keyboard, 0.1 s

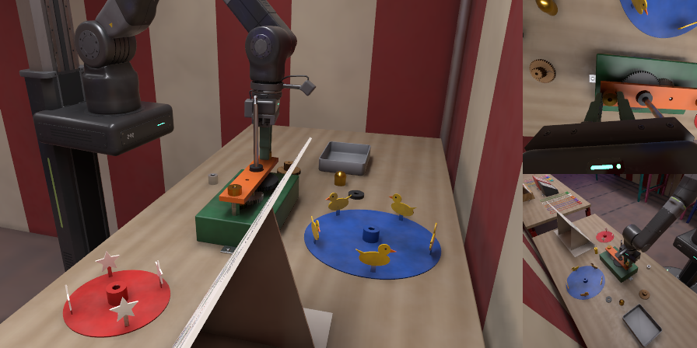R 7 312 900, -3 100 -5, -13 -5 -99, 25. Base. Camera 426, 0 38 93, 100 1 0

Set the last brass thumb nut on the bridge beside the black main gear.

> z13
